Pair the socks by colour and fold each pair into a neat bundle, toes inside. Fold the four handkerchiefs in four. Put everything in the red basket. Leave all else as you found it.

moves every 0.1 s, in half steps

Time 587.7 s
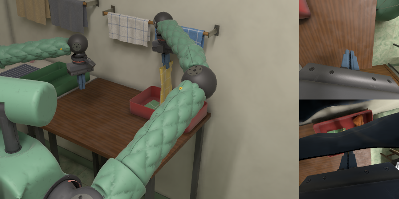C529 R517666617510599494583488446002e538625496 L419687601500600499419500441003e296653583

hold
hold
hold
hold
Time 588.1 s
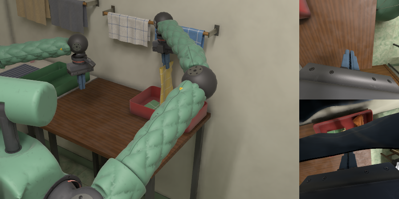C529 R517666617510599494583489446002e538626496 L419687602500600499419500441003e296653583

hold
hold
hold
hold
hold
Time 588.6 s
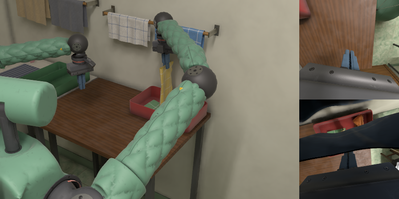C529 R517666617510599494583489446002e538626496 L419687602500600499419500441003e296653583

R497504500499500498500
R494510502
R487516507498500497500
R483516510
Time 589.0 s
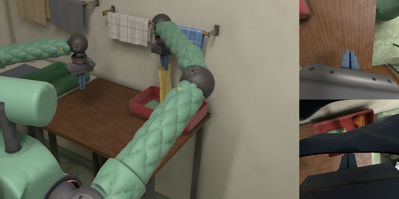C529 R516668618511599493583487446002e536627497 L419687602500600499419500441003e296653583

R475516513499500496500e461516535
R475516513499500496500e460516536
R475516513e463520534
R477520512499500498500e464524536
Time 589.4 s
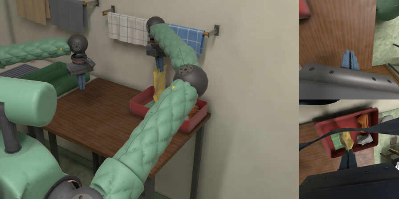C529 R510673622514599492583484446002e532627501 L419687602500600499419500441003e296653583

R478522511498500497500
R481522511
R479522512
R478524511
